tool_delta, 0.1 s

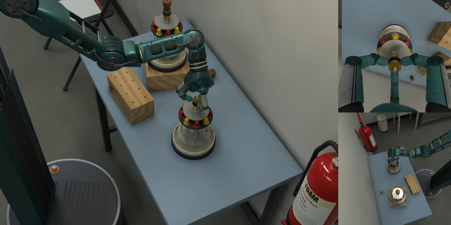R 110 1259 1036, -1 100 0, -34 0 94, 31, tips 0 -24 136, 20 12 137, -20 12 136. Base. Camera 1503, 1 79 62, 100 -1 0

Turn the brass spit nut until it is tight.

R500500500500499500498t500501500i499499500m501499500 B500500500
